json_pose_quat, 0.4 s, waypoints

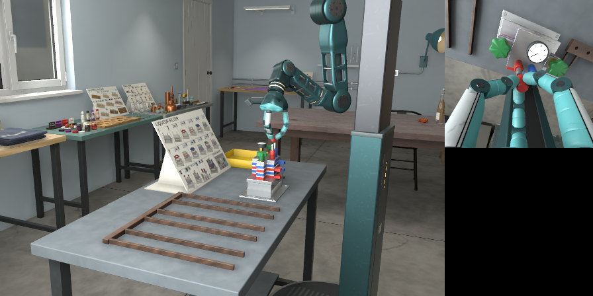R 189 204 1024, 0 0 -100, -3 -100 0, 10, tips 0 -8 150, 14 8 152, -13 8 151. Base. Camera -424 1592 1316, 50 -84 -22, -86 -51 1
{"arm": {"position": [0.189, 0.204, 1.024], "rotation": [0.001, 1.000, -0.015, 0.002], "gripper": 0.010, "thumb": [0.000, -0.008, 0.150], "index": [0.014, 0.008, 0.152], "middle": [-0.013, 0.008, 0.151]}, "base": [0.000, 0.000, 0.000]}

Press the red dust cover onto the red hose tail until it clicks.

{"arm": {"position": [0.189, 0.207, 1.020], "rotation": [0.000, 1.000, -0.015, 0.001], "gripper": 0.014, "thumb": [0.000, 0.010, 0.139], "index": [-0.018, -0.007, 0.128], "middle": [0.017, -0.005, 0.130]}}
